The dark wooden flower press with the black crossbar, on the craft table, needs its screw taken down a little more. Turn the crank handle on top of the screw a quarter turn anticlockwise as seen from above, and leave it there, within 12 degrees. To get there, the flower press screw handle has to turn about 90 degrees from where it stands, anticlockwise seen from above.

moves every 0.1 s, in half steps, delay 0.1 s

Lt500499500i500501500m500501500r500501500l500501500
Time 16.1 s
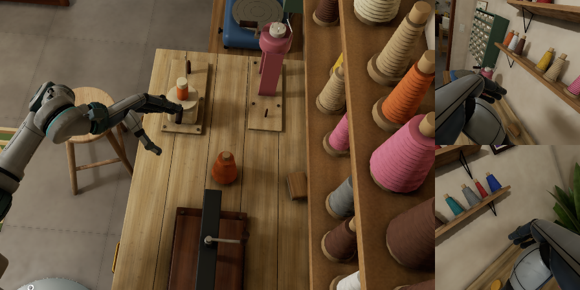C560 R443732260580538547551500414093t515490622i521603619m504605623r487605619l472601598e335733197 L480707386581551470466500406093t515510622i521397619m504395623r487394619l472398598e402746427

L508508497500502500500t500488500i500511503m500512500r500512500l500508504
L521520494501506502500r500512500
L537536489502514503500t500489500m500511500r500511500
L551548483505518504500i500505501r500503500l501505502
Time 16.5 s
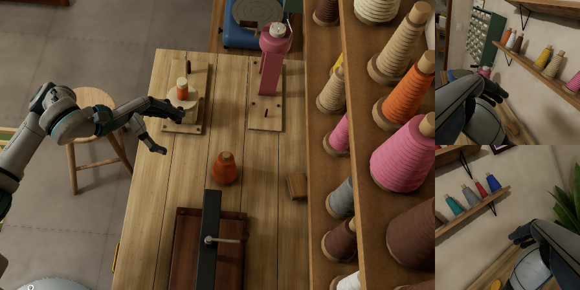C560 R443732260580538547551500414093t515490622i521603619m504605623r487605619l472601598e335733197 L483710385579552468462500407079t515499622i521406622m504406623r487406620l472405602e402747428

L562560479506522505500i500505501m500501500r500503500
L570570476506528505500t500490500i500508501m500501500l500502501
L572574475506532505500t500498500i500503501m500501500
L570574473508532507500t500492500i500504501m500504500
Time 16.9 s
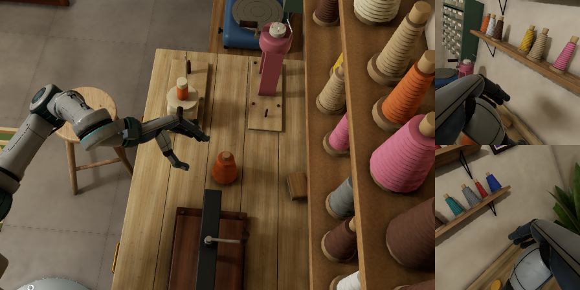C560 R443732260580538547551500414093t515490622i521603619m504605623r487605619l472601598e335733197 L496723380570557457446503416066t515492622i521413623m504409623r488409620l472409603e401751428

L571576470508534507500t500504500i500496500m500501500
L568574470508534507500
L561570470508534507500
L555564470508536507500
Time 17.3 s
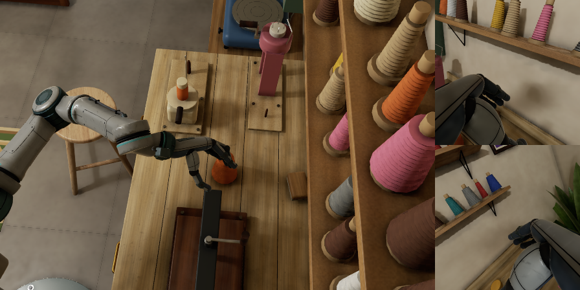C560 R443732260580538547551500414093t515490622i521603619m504605623r487605619l472601598e335733197 L511740373555564445427504432068t515494622i521411623m504410623r488409620l472409604e403752428

L551560471508536507500
L546558472508534507500
L541556471508534507500
L534550469508536507500
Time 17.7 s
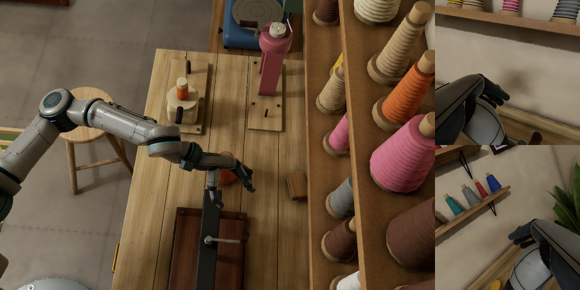C560 R443732260580538547551500414093t515490622i521603619m504605623r487605619l472601598e335733197 L521753366535570438412503454070t515495622i521410623m504410623r488409620l472409604e408750424

L528542471509534505500
L520538474509532505500
L513530477506526505500
L508520484502520503500
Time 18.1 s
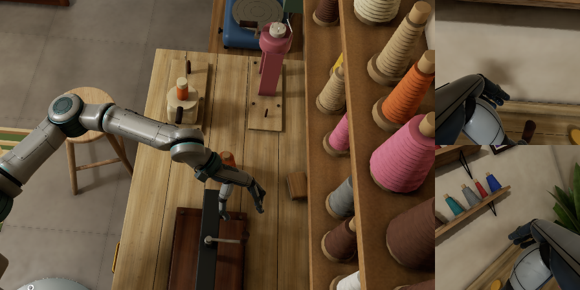C560 R443732260580538547551500414093t515490622i521603619m504605623r487605619l472601598e335733197 L526762360516575436403501477070t515495622i521410623m504410623r488409620l472409604e415748419

L503512490501512502500
L500504497
hold
hold
L500502497t500498500i500501500m500501500l500501500
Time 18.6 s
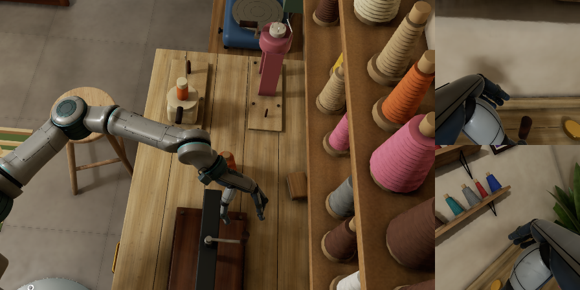C560 R443732260580538547551500414093t515490622i521603619m504605623r487605619l472601598e335733197 L526764358511576436401500484070t515495622i521410623m504410623r488409620l472409604e417748417

L501512489t500489500i500511500m500511500r500511500l500510503
L502526480501500502500i500505501m500503500r500506500l500505502
L503534472t500498500i500504500m500503500r500502500l500499500
L504538466t500502500i500503500m500504500r500504500l501502501
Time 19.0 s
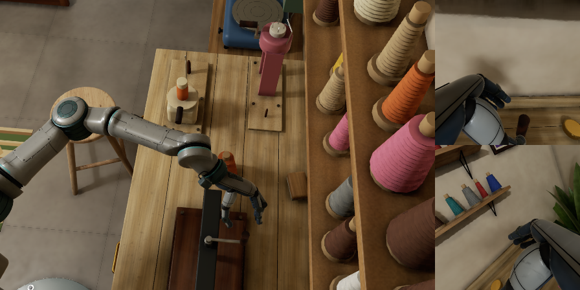C560 R443732260580538547551500414093t515490622i521603619m504605623r487605619l472601598e335733197 L526767356510576436401500484055t515487622i521417623m504417623r488417620l472415606e418748417

L505534471t500502500i500502500
L503528478t500498500i500503500
L501514489t500496500i500498500l500503501
Lt501483497i500507500m500505499
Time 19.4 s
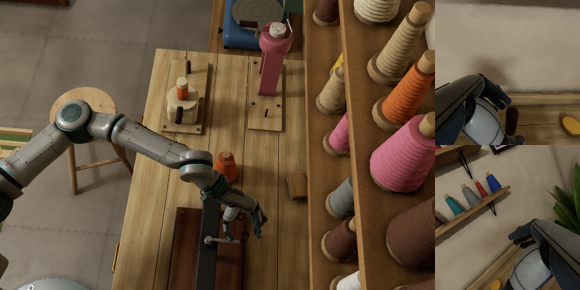C560 R443732260580538547551500414093t515490622i521603619m504605623r487605619l472601598e335733197 L527774349510576436401500484053t515488622i521419623m504420623r488420620l473417606e420749415

L500500500t500498500i500501500m500501500
Lt501492498i500504500m500503499
Lt500503501i500510500m500506500r500506500l500506501
Lt500494500i500516499m500512500r500512500l500512501
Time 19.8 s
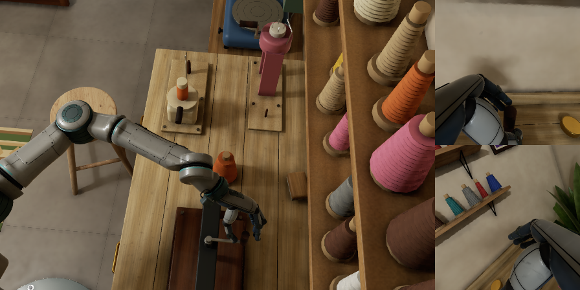C560 R443732260580538547551500414093t515490622i521603619m504605623r487605619l472601598e335733197 L527775349510576436401500484042t515479622i521422623m504423623r488420620l473419607e420749415

Lt499492501i500516499m500511501r500513500l500511501
Lt500490500i500508499m500512500r500513500l500514500
Lt500490500m500505500r500507500l500506500
Lt500497500i500499500m500503500r500507499l500506500
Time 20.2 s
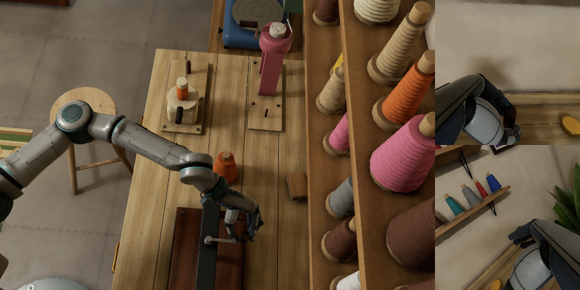C560 R443732260580538547551500414093t515490622i521603619m504605623r487605619l472601598e335733197 L527775349510576436401500484019t515471622i521438623m504436623r488435620l472433608e420749415

Lt500494497i499504499m500502498r500505499l500505500
Lt501486494i499509498m500505497
L501500502500498500500t502481492i499513497m500507497r500502500
L499500508500488500500i500511497
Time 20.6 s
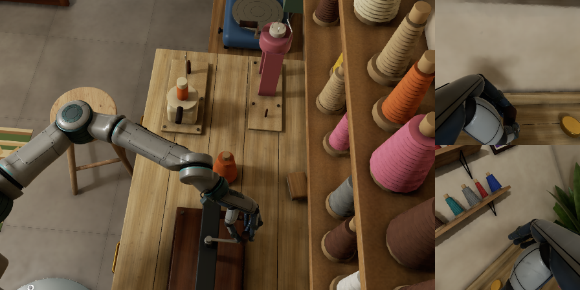C560 R443732260580538547551500414093t515490622i521603619m504605623r487605619l472601598e335733197 L527775349510576436401500484016t515469621i521439622m504437623r488442619l472440608e420749415

L498500520500478500500t502480492i500512497m501508498r500502500l500502500
L496500524502470499500r500502500
L494500528502466499500
L491500527500464500500t502479492m500508497
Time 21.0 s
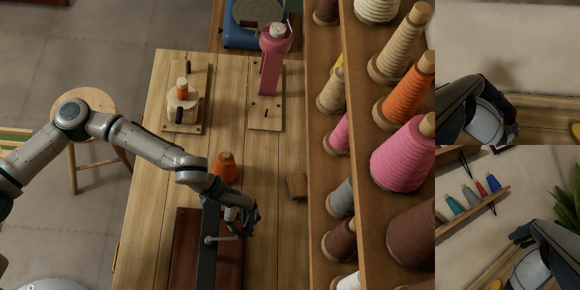C560 R443732260580538547551500414093t515490622i521603619m504605623r487605619l472601598e335733197 L527775352519576438405500470014t516468621i521440622m504438623r488444619l472442608e418749417

L490500526500462500500
L488498524502462499500e495508506
L488498524502464499500e492504506
L486498524500464500500e497500502
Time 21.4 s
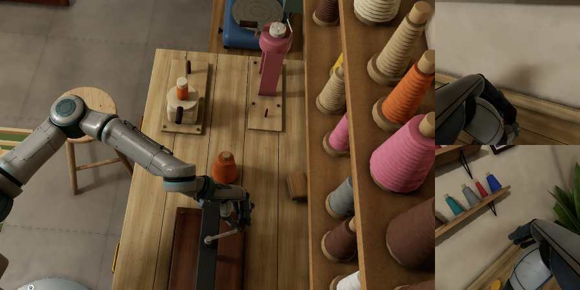C560 R443732260580538547551500414093t515490622i521603619m504605623r487605619l472601598e335733197 L526775358536576446417500445014t516469621i522440622m504439623r488444619l472443608e416750419

L483498524500462500500
L483498521502462499500
L480498520502464499500
L479498519502464499500
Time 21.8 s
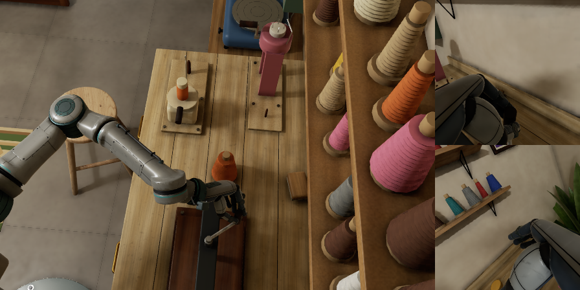C560 R443732260580538547551500414093t515490622i521603619m504605623r487605619l472601598e335733197 L523775364549576458435500424014t516469622i521441622m504439623r488444619l472443608e415749419

L478498517500462500500
L477496516500462500500
L478496514502464499500
L477496513503464500500
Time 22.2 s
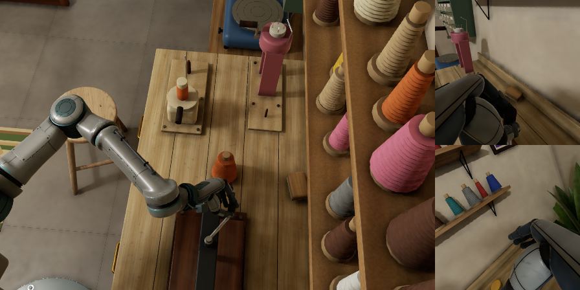C560 R443732260580538547551500414093t515490622i521603619m504605623r487605619l472601598e335733197 L519775369559576472458499409014t515469622i521441622m504439623r488444619l472443608e416747418

L475496510501464502500t501479492i499510497
L475496510500462500500
L473496508502462499500
L472496507503464500500
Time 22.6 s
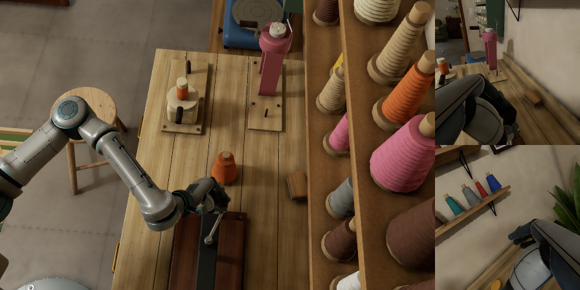C560 R443732260580538547551500414093t515490622i521603619m504605623r487605619l472601598e335733197 L514775372564576489484499401014t515469622i521441622m504439623r488444619l472443608e420744414

L472496504501464502500t502480492i499509497m501506497
L477496503501468502500
L481496502501476502500
L488498501500486500500t503478491i500510497
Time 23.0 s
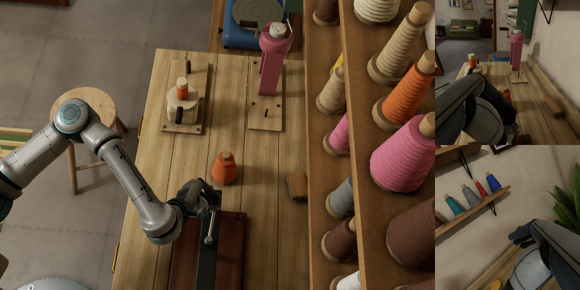C560 R443732260580538547551500414093t515490622i521603619m504605623r487605619l472601598e335733197 L508775373565576506510499401015t514469622i520441622m504439623r488444619l472443608e423739409

hold
hold
hold
L498496501t502483494i500508498m500505498
L498492501t501494498i500503499m500502499
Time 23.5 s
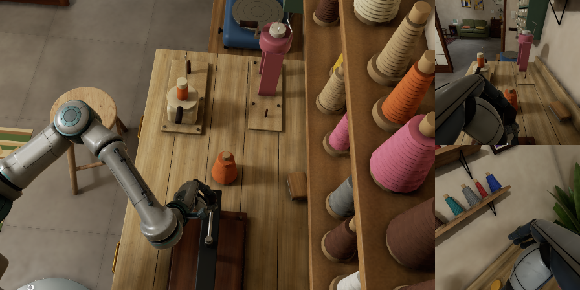C560 R443732260580538547551500414093t515490622i521603619m504605623r487605619l472601598e335733197 L507775373564576510516499401014t514469622i521441622m505439623r488444619l472443608e424737407

L498486501501504502500t500501500i500499500m500499500r500499500l500499500
L497476502501506502500t500503500i500497500m500497500r500496500l500496500
L492466503500510500500t500504499i500495500m500495500r500494500l499493500
L485456507500514500500t501514499i500483501m500486500r500481500l500482500
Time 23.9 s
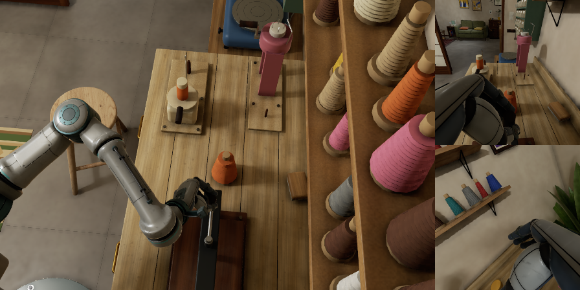C560 R443732260580538547551500414093t515490622i521603619m504605623r487605619l472601598e335733197 L507772374564576509514500401019t514472622i521439622m504437623r488443619l472441608e423736408

L470446513500520500500t501527499i500473500m500474500r500473501l500474497
L454440523500524500500t501531500i500466497m500472501r500467501l497468492e451516551
L437444529500524500500t500525500i500473496m500475500r500469499l499476492e441534561
L425452533498522501500m500482500r500480499l501486494
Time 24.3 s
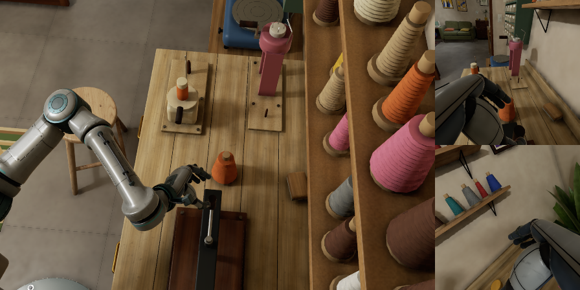C560 R443732260580538547551500414093t515490622i521603619m504605623r487605619l472601598e335733197 L500761376565576500500500400070t515497622i521412622m504412623r487415621l471414605e415737416

L420462534500520503500t500505500m500490499l502493496
L421472531501518502500l501497498
L428482528500514500500
L440486527500512500500
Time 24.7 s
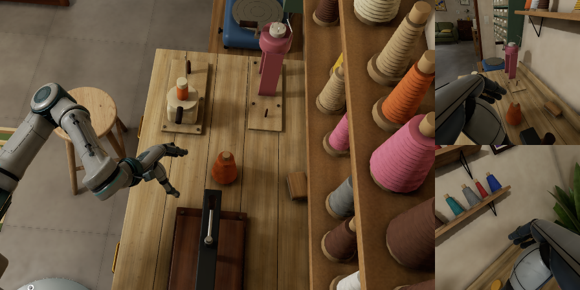C560 R443732260580538547551500414093t515490622i521603619m504605623r487605619l472601598e335733197 L483752383564576490485500401093t515510622i521396619m504395623r487395620l472399599e402749428

Re499500498 L456492522501508502500e474542512
L468496515501504502500
L482500506
hold
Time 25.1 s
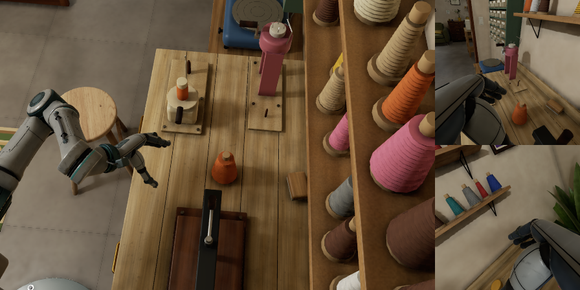C560 R443732260580538547551500414093t515490622i521603619m504605623r487605619l472601598e335733197 L473750388564576486478500402093t515510622i521396619m504395623r487395620l472399598e396760431

hold
L503500500
hold
hold
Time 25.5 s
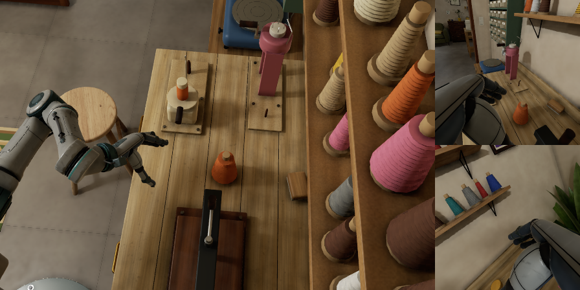C560 R443732260580538547551500414093t515490622i521603619m504605623r487605619l472601598e335733197 L472750388563576486478500402093t515510622i521396619m504395623r487395620l472399598e396760431

hold
hold
hold
hold
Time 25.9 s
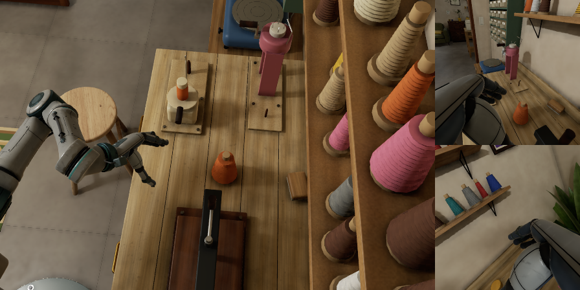C560 R443732260580538547551500414093t515490622i521603619m504605623r487605619l472601598e335733197 L472750388563576486479500402093t515510622i521396619m504395623r487395620l472399598e396760431

hold
hold
hold
hold
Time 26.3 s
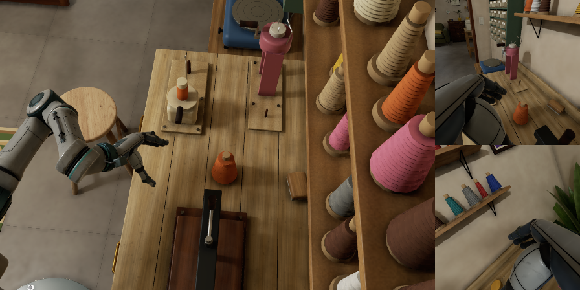C560 R443732260580538547551500414093t515490622i521603619m504605623r487605619l472601598e335733197 L472750388563576486479500402093t515510622i521396619m504395623r487395620l472399598e396760431

done
